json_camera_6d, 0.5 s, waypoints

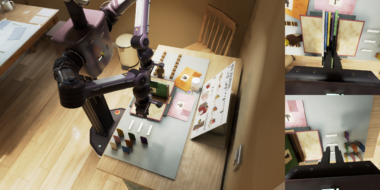R 18 106 1169, 11 61 79, -37 76 -54, 14. L 36 -87 1320, 10 61 79, -37 76 -54, 5. Base. Camera 1185, -10 -61 -79
{"right": {"position": [0.018, 0.106, 1.169], "rotation": [0.925, 0.231, -0.302, -0.365, 0.761, -0.536], "gripper": 0.014}, "left": {"position": [0.036, -0.087, 1.320], "rotation": [0.924, 0.236, -0.301, -0.369, 0.758, -0.538], "gripper": 0.005}, "base": [0.000, 0.000, 0.000]}

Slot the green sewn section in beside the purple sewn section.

{"right": {"position": [0.018, 0.106, 1.169], "rotation": [0.926, 0.233, -0.297, -0.364, 0.760, -0.538], "gripper": 0.014}, "left": {"position": [0.039, -0.081, 1.328], "rotation": [0.925, 0.233, -0.301, -0.366, 0.759, -0.538], "gripper": 0.000}, "base": [0.000, 0.000, 0.000]}
